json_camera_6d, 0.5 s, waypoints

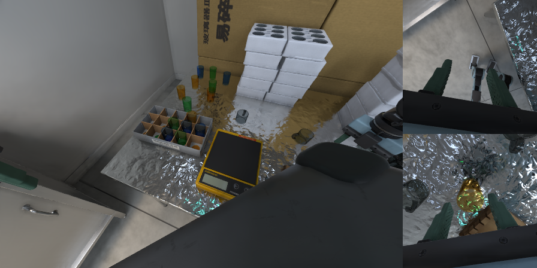R 466 62 439, -1 61 79, 46 71 -54, 57. L -355 103 243, -1 63 78, 89 -35 29, 57. Base. Head -26 52. Camera 476, 0 -62 -79
{"right": {"position": [0.466, 0.062, 0.439], "rotation": [0.890, -0.355, 0.285, 0.455, 0.709, -0.538], "gripper": 0.057}, "left": {"position": [-0.355, 0.103, 0.243], "rotation": [-0.456, -0.694, 0.557, 0.890, -0.350, 0.292], "gripper": 0.057}, "base": [0.000, 0.000, 0.000], "head": [-0.449, 0.904]}

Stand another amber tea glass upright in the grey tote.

{"right": {"position": [0.466, 0.076, 0.455], "rotation": [0.891, -0.359, 0.279, 0.454, 0.710, -0.537], "gripper": 0.057}, "left": {"position": [-0.355, 0.103, 0.243], "rotation": [-0.456, -0.694, 0.557, 0.890, -0.350, 0.292], "gripper": 0.057}, "base": [0.000, 0.000, 0.000], "head": [-0.448, 0.904]}
